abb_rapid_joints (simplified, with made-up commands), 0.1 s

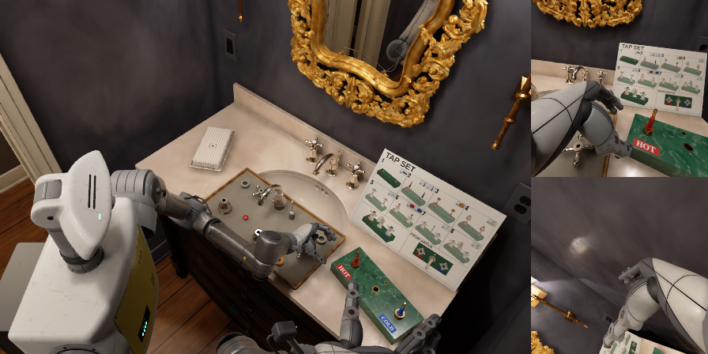R joints 60 33 -2 139 36 -101 122, 583 -146 688, 50 86 -13, 86 -51 -3, 104, tips 9 -10 133, 25 112 135, 7 113 135, -11 113 131. L joints 5 33 -34 116 -28 -82 126, 588 318 121, 68 -12 -73, -33 -93 -15, 65, tips 12 -9 134, 25 -90 136, 7 -91 136, -11 -44 71. Torso joints 920. Base. Camera 402 -435 1288, -1 67 -74, 100 0 -1
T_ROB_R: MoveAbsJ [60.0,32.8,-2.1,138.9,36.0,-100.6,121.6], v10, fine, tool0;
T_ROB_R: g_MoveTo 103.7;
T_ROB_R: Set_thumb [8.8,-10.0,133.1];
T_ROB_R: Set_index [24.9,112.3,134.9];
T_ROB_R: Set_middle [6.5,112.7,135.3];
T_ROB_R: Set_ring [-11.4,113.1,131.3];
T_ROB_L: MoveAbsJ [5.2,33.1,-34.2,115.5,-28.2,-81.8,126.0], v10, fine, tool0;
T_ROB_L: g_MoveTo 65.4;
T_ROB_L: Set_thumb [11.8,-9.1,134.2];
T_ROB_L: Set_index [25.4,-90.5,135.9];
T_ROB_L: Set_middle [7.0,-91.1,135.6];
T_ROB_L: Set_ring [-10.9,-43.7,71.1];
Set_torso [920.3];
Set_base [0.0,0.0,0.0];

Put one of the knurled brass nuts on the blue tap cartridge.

T_ROB_L: MoveAbsJ [3.0,38.4,-35.1,119.1,-24.4,-78.7,120.2], v300, fine, tool0;
T_ROB_L: g_MoveTo 50.3;
T_ROB_L: Set_thumb [13.8,-18.1,134.2];
T_ROB_L: Set_index [25.4,-81.5,135.9];
T_ROB_L: Set_middle [7.0,-86.1,135.6];
T_ROB_L: Set_ring [-10.9,-43.8,70.8];
Set_base [-0.1,0.0,0.0];
